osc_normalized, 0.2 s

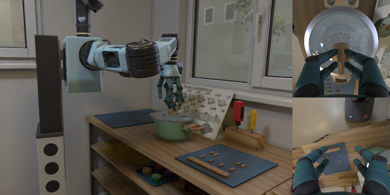R 355 -280 289, 0 0 -100, 0 100 0, 65, tips 19 -41 131, 19 40 131, -19 40 131, -19 -40 131. L 543 19 176, 0 0 -100, 97 23 0, 14, tips 19 14 128, 19 -16 129, -19 -14 129, -19 16 129. Base. Camera -91 -1147 446, 37 92 -16, 93 -37 1

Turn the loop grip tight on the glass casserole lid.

[0.000, 0.000, 0.000, 0.000, 0.000, 0.000, -0.16, 0.000, 0.000, 0.000, 0.000, 0.000, 0.000, 0.000, 0.000, 0.000, 0.000, 0.000, 0.000, 0.000, 0.000, -0.003, 0.000, 0.003, -0.691, 1.00, 0.000, 0.000, 0.000, 0.000, 0.000, 0.000, 0.000, 0.000, 0.000, 0.000, 0.000, 0.000, 0.000, 0.000, 0.000]
